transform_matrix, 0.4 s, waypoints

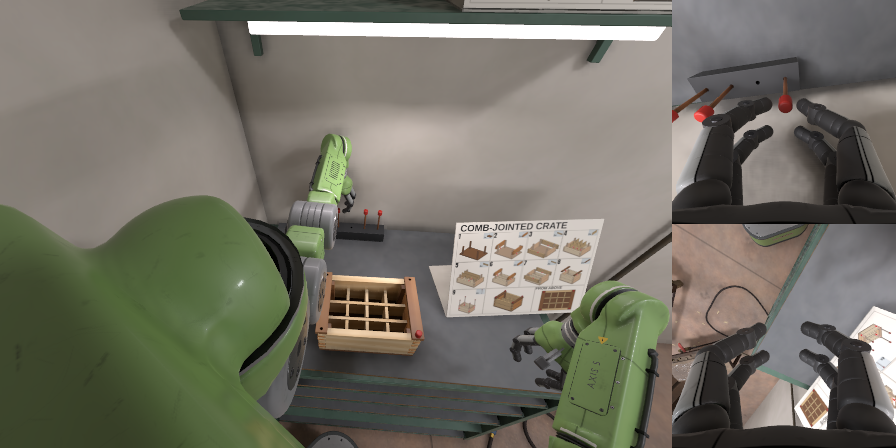R 545 -75 166, 0 0 -100, 23 97 0, 38, tips 18 -27 147, 18 27 147, -18 26 147, -18 -26 146. L 571 613 154, 13 7 -99, -57 82 -2, 26, tips 18 21 147, 18 -21 147, -18 -21 146, -18 21 147. Base. Head 50 46. Camera 87 64 809, 45 53 -72, 76 -65 0
right matrix: -0.972 0.234 -0.003 0.545 0.234 0.972 0.000 -0.075 0.003 0.000 -1.000 0.166; gripper: 0.038; thumb: 0.018 -0.027 0.147; index: 0.018 0.027 0.147; middle: -0.018 0.026 0.147; ring: -0.018 -0.026 0.146
left matrix: -0.811 -0.570 0.133 0.571 -0.566 0.821 0.073 0.613 -0.151 -0.016 -0.988 0.154; gripper: 0.026; thumb: 0.018 0.021 0.147; index: 0.018 -0.021 0.147; middle: -0.018 -0.021 0.146; ring: -0.018 0.021 0.147
base: 0.000 0.000 0.000
head: 0.865 0.797

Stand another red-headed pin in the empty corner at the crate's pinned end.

right matrix: -0.972 0.234 -0.003 0.545 0.234 0.972 0.001 -0.075 0.003 0.001 -1.000 0.166; thumb: 0.018 -0.026 0.147; middle: -0.018 0.027 0.146
left matrix: -0.811 -0.570 0.133 0.571 -0.566 0.821 0.073 0.613 -0.151 -0.016 -0.988 0.153; gripper: 0.010; thumb: 0.018 0.011 0.147; index: 0.018 -0.013 0.147; middle: -0.018 -0.013 0.147; ring: -0.018 0.013 0.147
head: 0.863 0.798
